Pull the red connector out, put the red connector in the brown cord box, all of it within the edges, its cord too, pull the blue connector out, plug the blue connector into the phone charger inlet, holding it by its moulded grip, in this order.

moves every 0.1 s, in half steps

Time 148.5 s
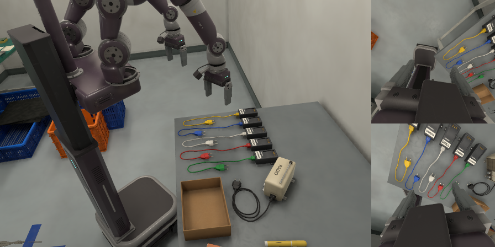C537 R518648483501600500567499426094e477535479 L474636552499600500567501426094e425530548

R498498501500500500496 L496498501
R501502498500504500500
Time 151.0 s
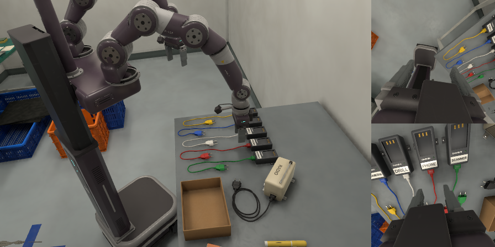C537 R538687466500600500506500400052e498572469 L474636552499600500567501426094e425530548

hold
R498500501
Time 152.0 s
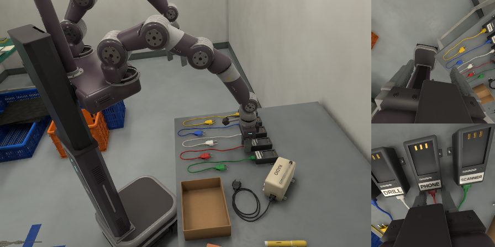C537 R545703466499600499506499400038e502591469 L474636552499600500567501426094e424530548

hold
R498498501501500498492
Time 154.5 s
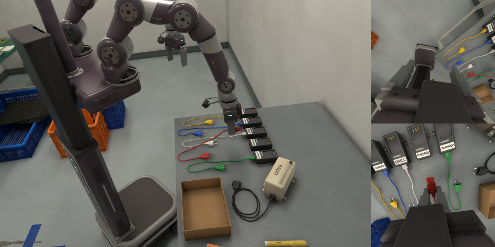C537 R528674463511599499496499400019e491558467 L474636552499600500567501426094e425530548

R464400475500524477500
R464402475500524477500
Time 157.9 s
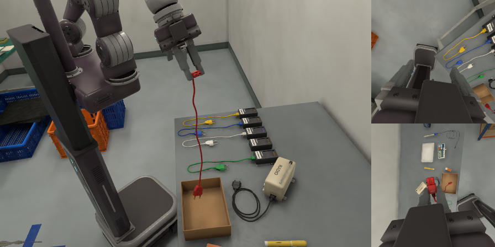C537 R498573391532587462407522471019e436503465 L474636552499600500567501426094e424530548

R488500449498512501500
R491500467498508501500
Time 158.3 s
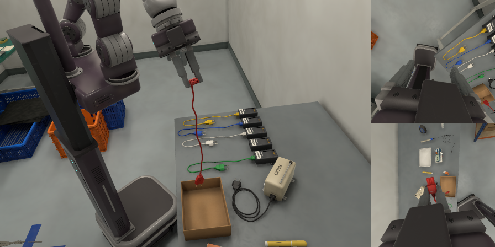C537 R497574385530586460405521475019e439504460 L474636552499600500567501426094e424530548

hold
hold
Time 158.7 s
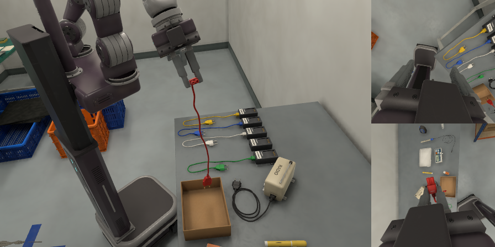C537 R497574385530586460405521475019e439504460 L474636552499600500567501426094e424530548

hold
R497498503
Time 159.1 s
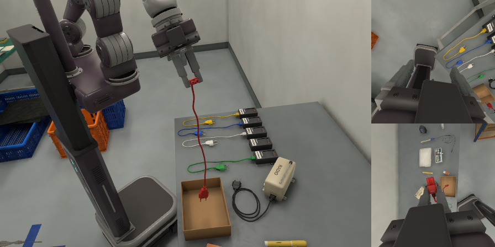C537 R497574385530586460405521475019e439504460 L474636552499600500567501426094e424530548

hold
hold
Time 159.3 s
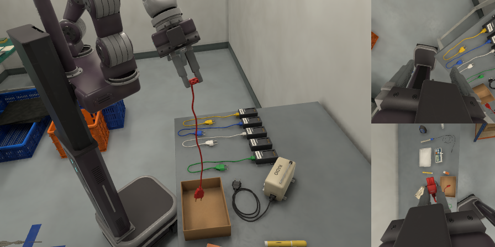C537 R497574385530586460405521475019e439504460 L474636552499600500567501426094e424530548

hold
R491506507502500501500
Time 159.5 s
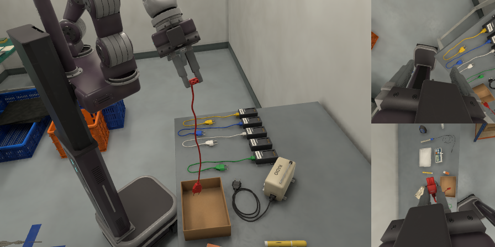C537 R497574385530587460405521475019e439504460 L474636552499600500567501426094e424530548

R485514515505500503500
R474528526507500502500
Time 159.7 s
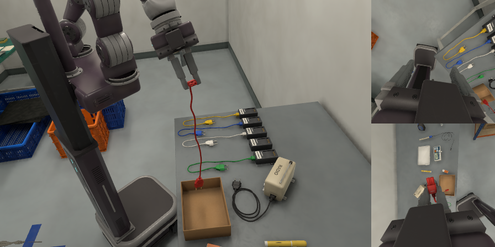C537 R495576387529588462405521476019e439504461 L474636552499600500567501426094e424530548

R464540535507500504500
R458546543508500506500
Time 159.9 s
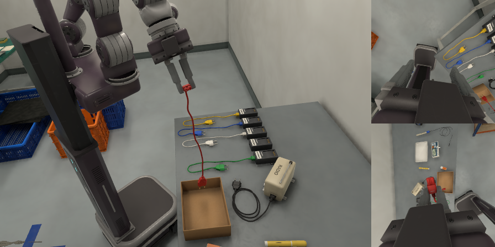C537 R491581391528589464405520476019e437503462 L474636552499600500567501426094e424530548

R454546549510500507500
R455538548510500507500
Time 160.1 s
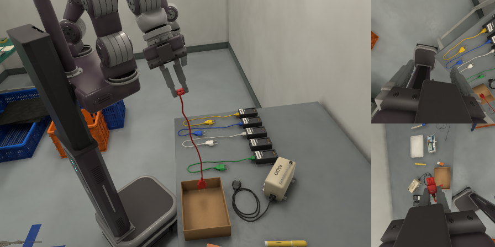C537 R487587396526591467404519477019e435503464 L474636552499600500567501426094e424530548

R458526543509500508500
R465514537506500507500
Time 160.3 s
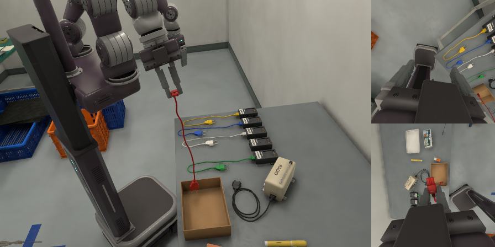C537 R484589400524592469404517477019e434503467 L474636552499600500567501426094e424530548

R470506533505500505500e484494517
R476500526e489490513 Le502500499
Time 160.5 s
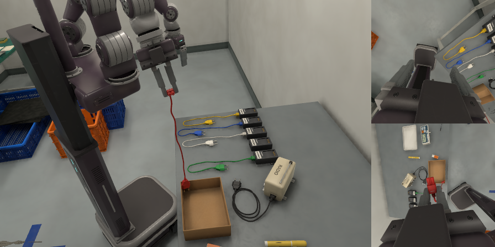C537 R480590404522593471404516478019e432503469 L474636552499600500567501426094e425530548

R484496517
R495496510
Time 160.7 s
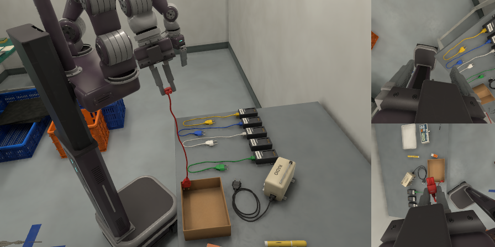C537 R479590405522593471404516478019e431502471 L474636552499600500567501426094e425530548

R501496504502500499500
R509498495
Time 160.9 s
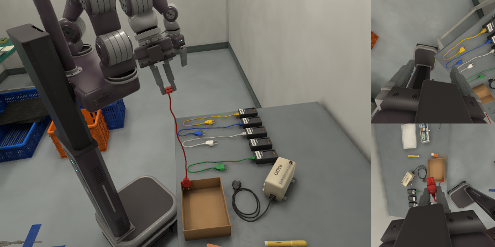C537 R479589406522593472404516478019e431502471 L474636552499600500567501426094e425530548

R517504487
R523510479
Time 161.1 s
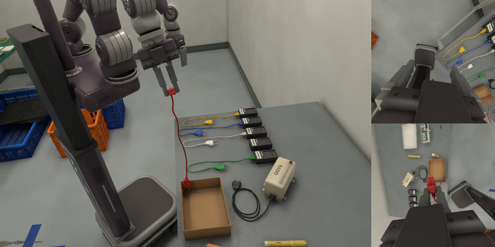C537 R481590405522594472404516478019e432502468 L474636552499600500567501426094e425530548

R527516470502500499500
R528522461
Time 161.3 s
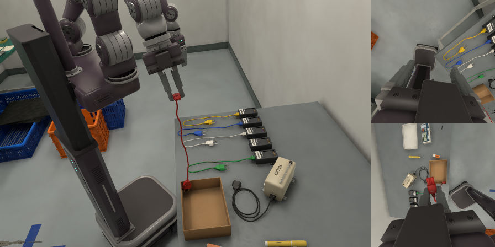C537 R485593400522594473404516478019e436503464 L474636552499600500567501426094e425530548

R529528454501500502500
R529534448501500504500
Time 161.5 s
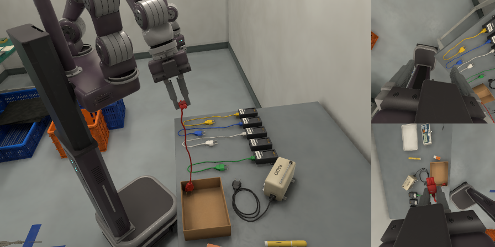C537 R489596395520594474404515478019e440504458 L474636552499600500567501426094e425530548

R527540442503500503500
R525546441502502501500
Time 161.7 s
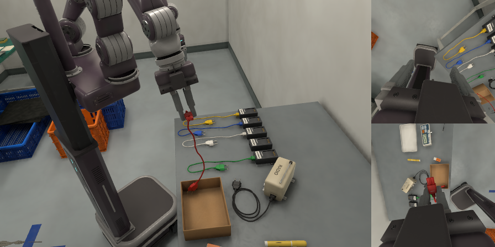C537 R492601388519595476403514478019e446507450 L474636552499600500567501426094e425530548

R521550442501502504500
R511552445501500504500
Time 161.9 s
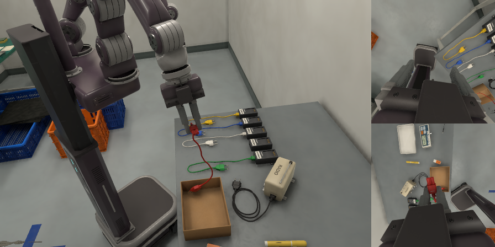C537 R494607381517596477403512479019e450511443 L474636552499600500567501426094e425530548

R502556448503500503500
R485560454504500505500
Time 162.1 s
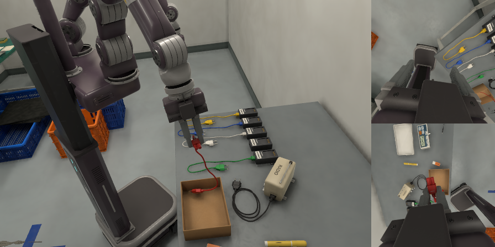C537 R494614376515597479403511479019e454516436 L474636552499600500567501426094e425530548

R469560463502500506500
R459558474502500506500
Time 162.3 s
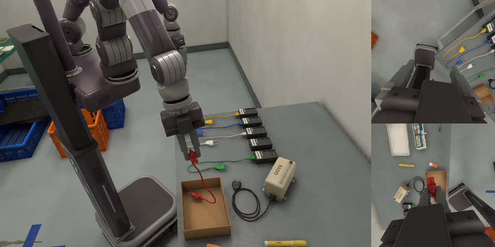C537 R491621372513597480403509479019e455520431 L474636552499600500567501426094e425530548

R455558488504500505500
R458560506504500505500
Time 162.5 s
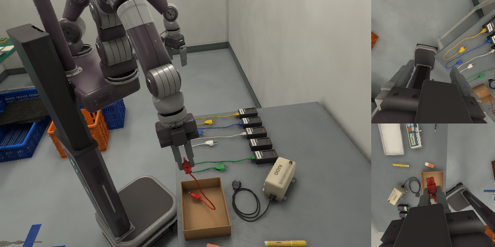C537 R486627371511598482402507479019e455523427 L474636552499600500567501426094e424530548

R464558521503502503500
R473556537505502503500
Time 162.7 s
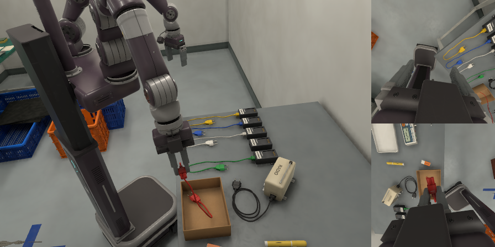C537 R483634374510598483402506480019e455525425 L474636552499600500567501426094e424530548

R481554551507500502500
R492550560507500502500
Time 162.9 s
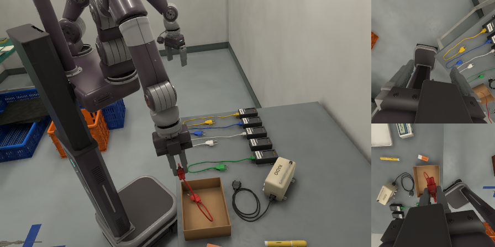C537 R481640380509599486402506480019e456527424 L474636552499600500567501426094e425530548

R498548567507500502500
R505548567507500502500
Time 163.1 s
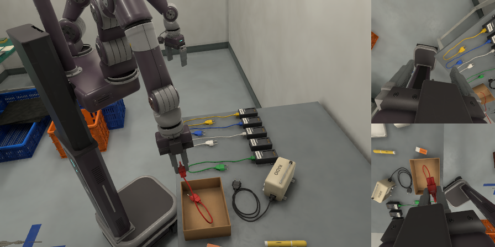C537 R482645385508599488402506480019e458529425 L474636552499600500567501426094e425530548

R510548564507500502500
R512550555507500502500
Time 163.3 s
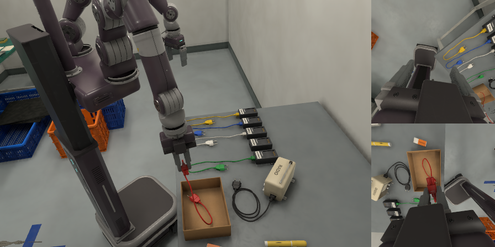C537 R483652394507599491402505481019e461532425 L474636552499600500567501426094e425530548

R513550540505500503500
R515552525505500503500
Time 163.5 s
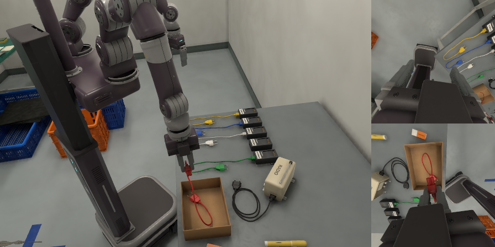C537 R485656397506600492402504481019e465535424 L474636552499600500567501426094e425530548

R514554513505502503500
R510556499505504503500
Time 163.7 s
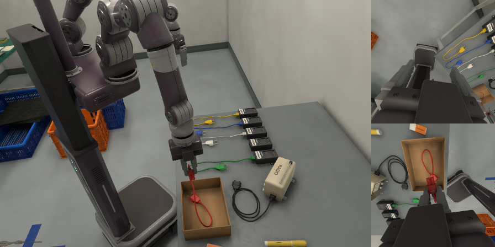C537 R487664398504600495402503482019e468541422 L474636552499600500567501426094e425530548

R509560487505506503500
R506560477504508501500
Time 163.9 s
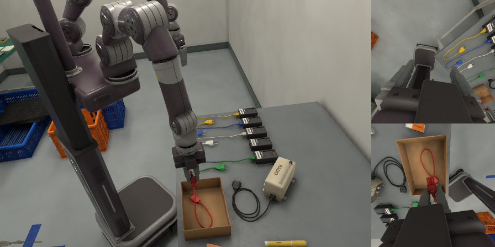C537 R488669397503600497401502484019e470547419 L474636552499600500567501426094e425530548

R504558472504508501500
R505554465502508501500
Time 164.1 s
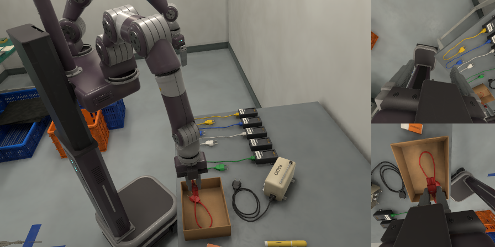C537 R489678393502600499401502488019e471554416 L474636552499600500567501426094e424530548

R504550463501508502500
R507548465501508502500e509558473 Le502504499
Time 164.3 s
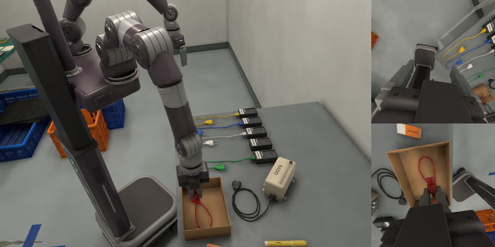C537 R489683389500600500400500491019e472561413 L474636552499600500567501426094e424530548

R512548468500508500500
R516548477500508500500
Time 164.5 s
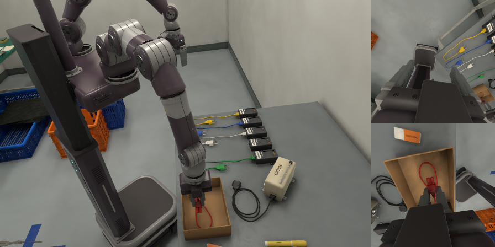C537 R491689386500600501400500494019e473568411 L474636552499600500567501426094e424530548

R521546486499508498500
R521542494498508499500
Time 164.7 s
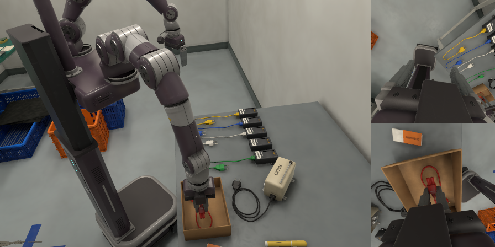C537 R493693385500600501400500496019e474574410 L474636552499600500567501426094e424530548

R520536498498508499500
R517524501
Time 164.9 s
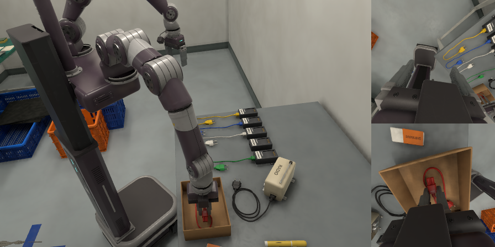C537 R496699384500600501400500499019e475579411 L474636552499600500567501426094e424530548

R511512501499502498500
R504504499
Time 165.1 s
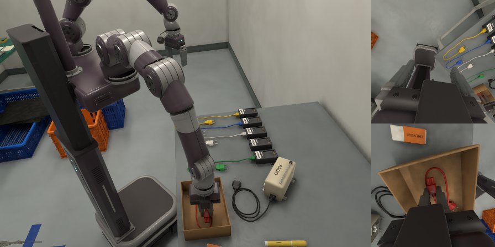C537 R497700384500600501400500500019e476581411 L474636552499600500567501426094e424530548

hold
R498498501
hold
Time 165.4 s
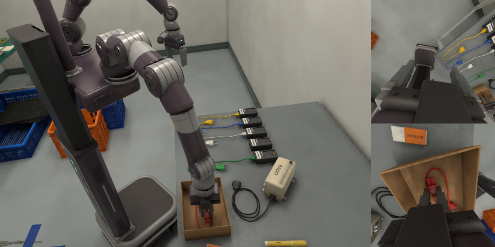C537 R497700384501600500400501500019e476582411 L474636552499600500567501426094e424530548

hold
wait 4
R499496502500500500515
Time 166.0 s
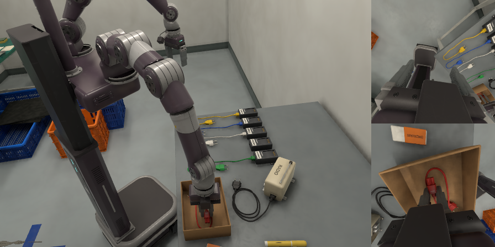C537 R497700384501600500400501500019e476582411 L474636552499600500567501426094e424530548

hold
R498498501
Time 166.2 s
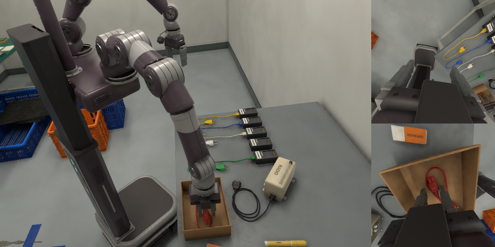C537 R497700384501600500400501500034e476581411 L474636552499600500567501426094e424530548

hold
R498488501
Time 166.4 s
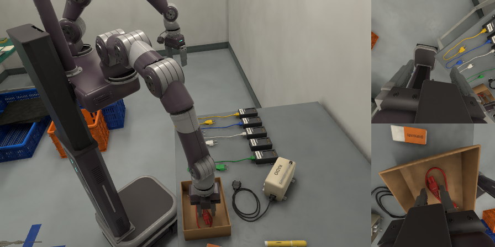C537 R497700384501600500400501500034e476582411 L474636552499600500567501426094e424530548

R498472501
R498448501
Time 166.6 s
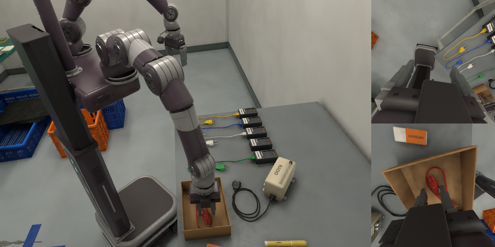C537 R497698384501600500400501500034e476579411 L474636552499600500567501426094e424530548

R498426501
R500410506501498502500
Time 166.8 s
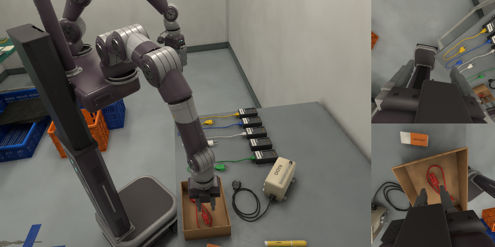C537 R497689384501600500400501500034e476571412 L474636552499600500567501426094e424530548

R502404514501496502500
R507418533501486502500
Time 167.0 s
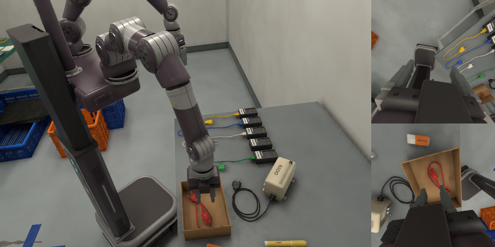C537 R497682385501600500400501499034e475562414 L474636552499600500567501426094e424530548

R516448562501474502500
R523476581501468502503
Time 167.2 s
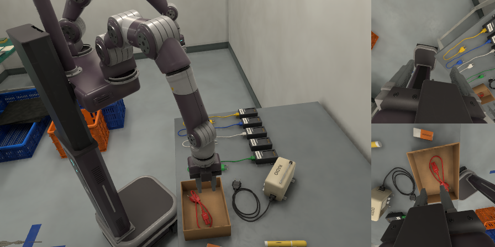C537 R499673392500600499401500489034e477555418 L474636552499600500567501426094e424530548

R525494587500466500500
R523504589502464499500
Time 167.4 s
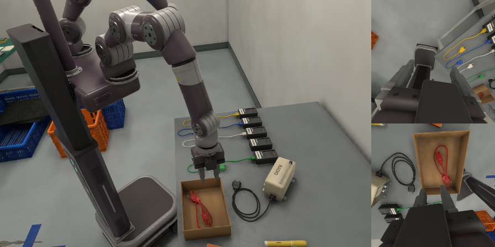C537 R502672401500600499403500477037e480552423 L474636552499600500567501426094e424530548

R523506589502464501500
R523506587502464501503
